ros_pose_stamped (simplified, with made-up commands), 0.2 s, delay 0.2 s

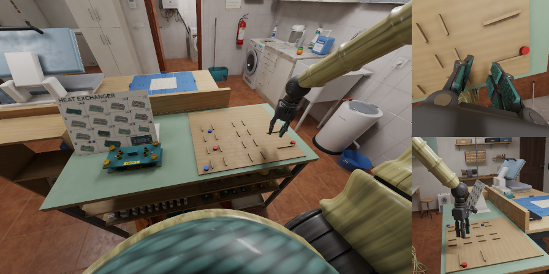R 492 -534 122, -1 1 -100, -66 -75 0, 39. Base. Head -19 46. Camera 126 -25 598, 66 -23 -71, -33 -94 0
pose: {position: {x: 0.4921, y: -0.5342, z: 0.1217}, orientation: {x: -0.935, y: 0.355, z: 0.007, w: 0.004}}
gripper: {position: 0.0388}
base: {forward: 0.0000, left: 0.0000, turn_left: 0.000}
head: {pan: -0.337, tilt: 0.796}

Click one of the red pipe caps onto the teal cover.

pose: {position: {x: 0.4645, y: -0.6437, z: 0.1108}, orientation: {x: -0.932, y: 0.362, z: 0.008, w: 0.004}}
base: {forward: -0.0001, left: 0.0001, turn_left: 0.000}
